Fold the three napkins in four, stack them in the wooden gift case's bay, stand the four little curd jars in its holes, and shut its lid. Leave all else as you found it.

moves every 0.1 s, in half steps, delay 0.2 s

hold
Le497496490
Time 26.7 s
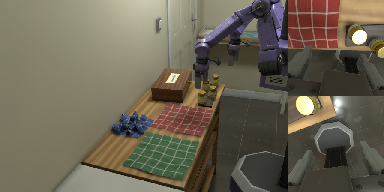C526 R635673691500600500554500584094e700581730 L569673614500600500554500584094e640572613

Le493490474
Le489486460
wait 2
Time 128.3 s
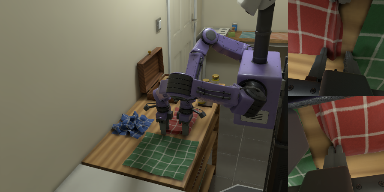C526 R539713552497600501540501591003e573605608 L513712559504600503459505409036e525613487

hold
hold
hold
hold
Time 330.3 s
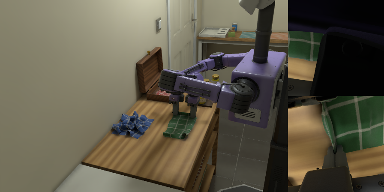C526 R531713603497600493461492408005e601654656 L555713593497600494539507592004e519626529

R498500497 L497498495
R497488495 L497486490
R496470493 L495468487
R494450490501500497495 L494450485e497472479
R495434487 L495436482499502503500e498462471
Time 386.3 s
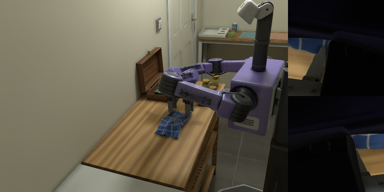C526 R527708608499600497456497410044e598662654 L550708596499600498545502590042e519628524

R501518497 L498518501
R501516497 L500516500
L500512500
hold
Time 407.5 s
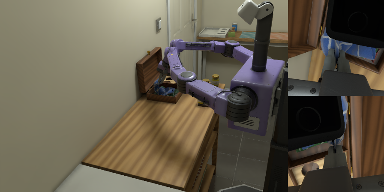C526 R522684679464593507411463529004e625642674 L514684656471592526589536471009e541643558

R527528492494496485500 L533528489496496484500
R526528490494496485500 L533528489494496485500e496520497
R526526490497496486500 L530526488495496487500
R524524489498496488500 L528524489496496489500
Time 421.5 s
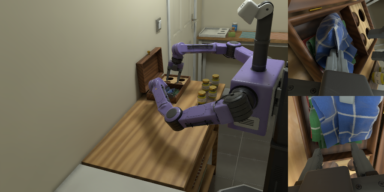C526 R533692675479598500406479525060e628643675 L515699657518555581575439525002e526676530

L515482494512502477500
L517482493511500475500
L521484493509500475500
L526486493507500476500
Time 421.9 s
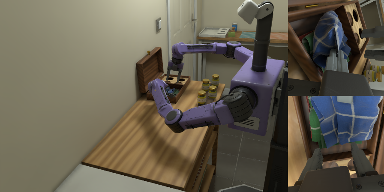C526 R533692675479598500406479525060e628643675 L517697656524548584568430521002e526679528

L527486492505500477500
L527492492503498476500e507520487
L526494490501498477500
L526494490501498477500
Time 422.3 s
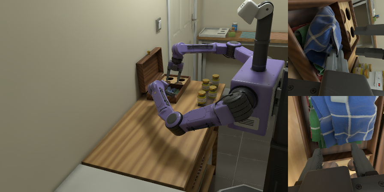C526 R533692675479598500406479525060e628643675 L521695655529542586558421518002e527681526

L525496491501498481500
L521496493500498484500
L514498497500498488500
L508498498
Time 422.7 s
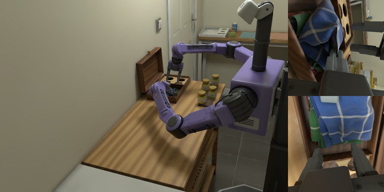C526 R533692675479598500406479525060e628644675 L525694653533538587548414519002e527683524

hold
hold
hold
L500502500496502500500
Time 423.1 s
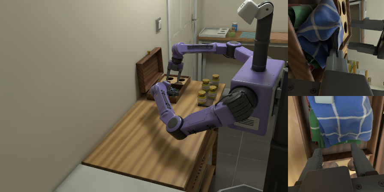C526 R533692675479598500406479525060e628644675 L527694653534536587544412519002e527684524

L500506500489502501500
L500510500482502501500
L502514499476502502500
L502518499471502502500
L502518499467502502500e494464526
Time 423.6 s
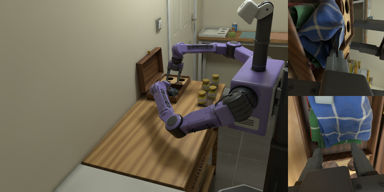C526 R533692675479598500406479525060e628644675 L527695653535543584545414525002e526681525

L502520499467502502500
L502520499466502501500
L501520497467500502500
L501520497467500502500
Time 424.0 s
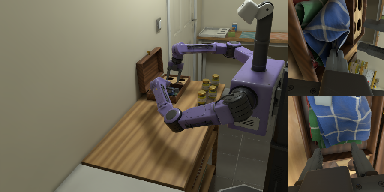C526 R533692675479598500406479525060e628644675 L527698653535555576546420537002e525677529

L501520497467500502500
L502520499470502503500
L502518499470500503500
L502518499472500504500
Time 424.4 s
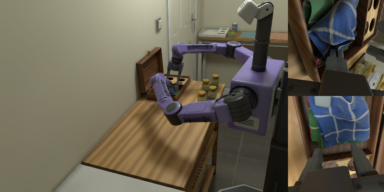C526 R533692675479598500406479525060e628644675 L527701652534569563547429552002e526669536

L502518499472500504500
L501518497474500503500
L502518499476500502500
L502514499480500502500
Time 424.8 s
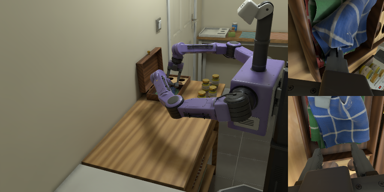C526 R533692675479598500406479525060e628644675 L527704652533579552548439562002e528664542

hold
hold
hold
hold
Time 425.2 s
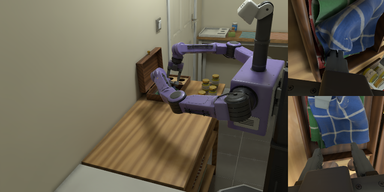C526 R533692675479598500406479525060e628644675 L528706652533583545549444567002e530662546

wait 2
R499500498498500501496
R495498496494502501500
R492496493489502501492
R490496490486504503500
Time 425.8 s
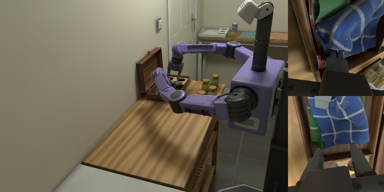C526 R533692675478598499406479526056e628644675 L528706652533583545549444567002e531662546

R489496488481504503490
R488496486480504504500
R486494487480504504500
R486494487480502504490
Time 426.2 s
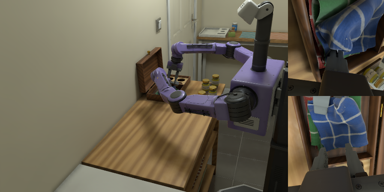C526 R531691673477597492406480529038e628644675 L528706652533583545549444567002e531662546

R485494485480504504500
R485496485481502506500
R486496487481502506500
R488498486482502505493
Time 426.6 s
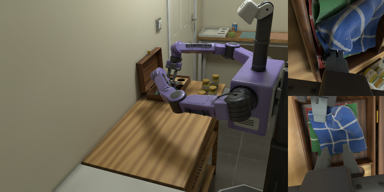C526 R529690671474595481408481533028e626645674 L528706652533583545549444567002e531662546

R488500486482502505500
R487500484484502504500
R488502486486500503500
R488502486489500504496
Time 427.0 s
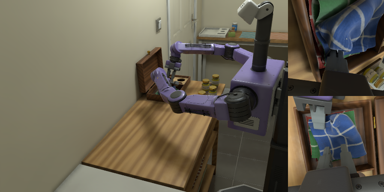C526 R527690669471592473408482536021e626646674 L528706652533583545549444567002e531662546

R490504487490500503500
R490506487490500503500
R490506487490500503500 L500500500
R490506487490498503495
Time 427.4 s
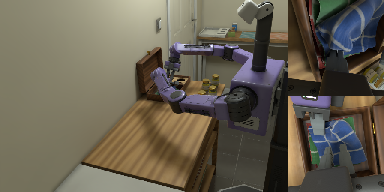C526 R525691667470590467409483537017e625647674 L528706652533583545549444567002e531662546

R490506487493498504500
R490508487493498504500
R490508487493498504497
R490506487492498502500e491516496
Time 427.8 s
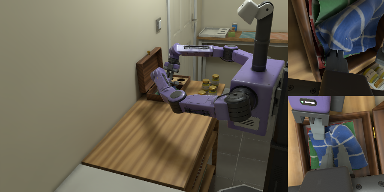C526 R523692665468587462409483537012e624649674 L527706652533583545549444567002e531662546

R490506487492498502500
R490506487492498502500
R491508489493500504500
R491506489493500504500
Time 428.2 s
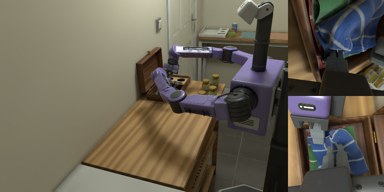C526 R522693663468585459409483537008e623650673 L527706652533583545549444567002e531662546

R491508489493500504503
R491510489493498504503
R491510489495498503496
R492512490495498503500
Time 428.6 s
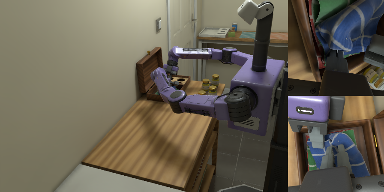C526 R520694661466583455409483537011e622652673 L528706652533583545549444567002e531662546

R493512492
R494512494497500502500
R494512494497500504500
R494514494
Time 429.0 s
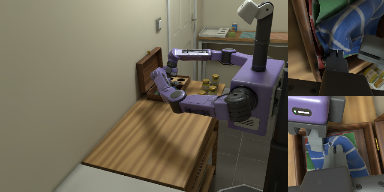C526 R519696660465581453409482537004e621653672 L527706652533583545549444567002e531662546

R495514496
R495514496
R495514496501500502500
R494516497
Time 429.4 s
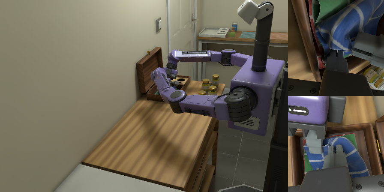C526 R518698659464580452409481537004e621655672 L527706652533583545549444567002e531662546

R494516497499500503500
R495516498499500503500
R494514497
R492512498500500504500
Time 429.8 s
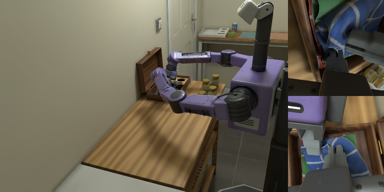C526 R517701658463580452409480537004e621656672 L527706652533583545549444567002e531662546

R490510499
R490512499
R488510500501500502500
R487510501502500503500
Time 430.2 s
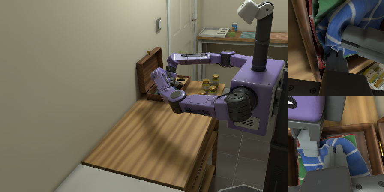C526 R516703658462579452410479537004e620657671 L527706652533583545549444567002e531662546

R484508500
R485508502
R485506502501500502500
R485504502502500503500
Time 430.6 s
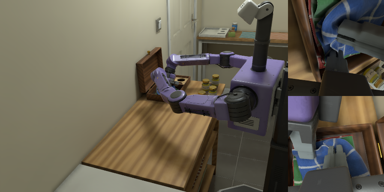C526 R514704658461579453410477537004e618657670 L527706652533583545549444567002e531662546

R485504502
R486504503
R484504504501500502500
R483502503501500502500
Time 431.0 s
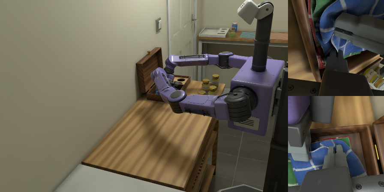C526 R512705659460579453410476537004e616658669 L527706652532583545549444567002e531662546

R484502504502500503500
R484500504
R484500504
R484500504499500503500
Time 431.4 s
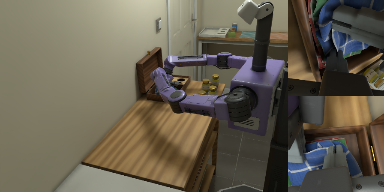C526 R509705659459579454410474536004e614658668 L527706652532583545549444567002e531662546

R484502504
R486502503502500503500
R488500502
R492500502
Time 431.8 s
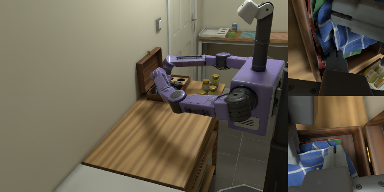C526 R507705660458578453411474536004e612658667 L527706652532583545549444567002e531662546

hold
hold
hold
R501494502e500504500
R504488503502502499500e502500503
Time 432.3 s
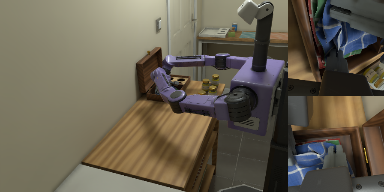C526 R506705660457578454411472536004e611658666 L527706652533583545549444567002e531662546

R507480505503502496500e505494504
R512474509506502494500
R514468513508504493500
R517464514512504493500
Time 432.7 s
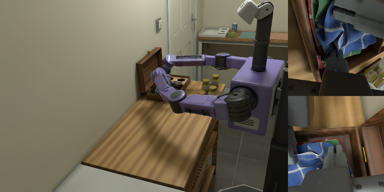C526 R506703661458579455411473536004e611658666 L527706652533583545549444567002e531662546

R520462516514504492500
R523462517517504489500
R525464520518506488500
R525466520520506487500
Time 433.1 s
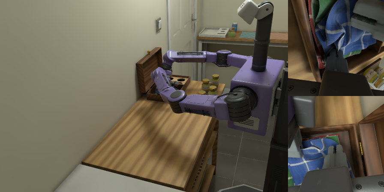C526 R509697664461584462411474537004e614653669 L527706652533583545549444567002e531662546

R526466522520506487500
R529466523520506487500
R528468521520506487500
R524470519518504488500
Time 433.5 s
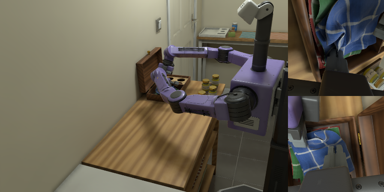C526 R513692666465589472410476537004e615648670 L527706652533583545549444567002e531662546

R520476516515504490500
R514480513512502493500
R509488509
Re503502501
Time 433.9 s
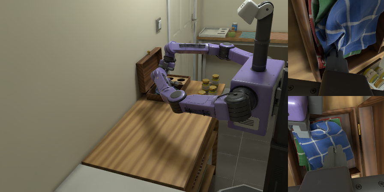C526 R517688670470594482410479537004e616643670 L527706652533583545549444567002e531662546

hold
hold
hold
hold
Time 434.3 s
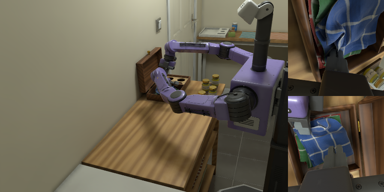C526 R518687670471594483410479537004e617643670 L527706652533583545549444567002e531662546

L501498502500500500515
L503496505
L504494507
L506492506
L504490503e503502505
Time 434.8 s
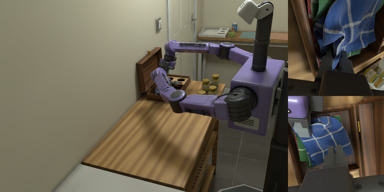C526 R518687670471594483410479537004e617643670 L528706653533583545549444567017e531661547

L502490499
L498488497
L495486491
L492480490
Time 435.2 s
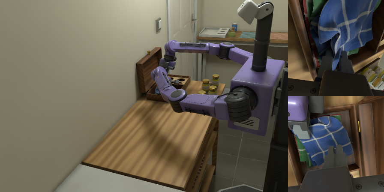C526 R518687670471594483410479537004e617643670 L528704653533583545549444567017e531661547

L490476487
L490472485
L488468482
L487466480
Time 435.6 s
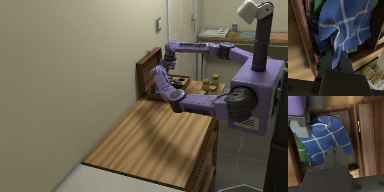C526 R518687670471594483410479537004e617643670 L527702652532583545549445567017e530661546

L486462478
L487464480
L489466483
L490478487
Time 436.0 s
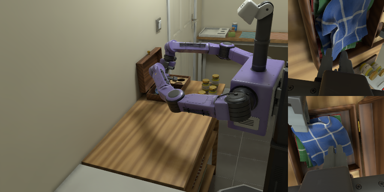C526 R518687670471594483409479537004e617643670 L525697649532583545549445567017e527658543

L496486493e497500499
hold
hold
hold
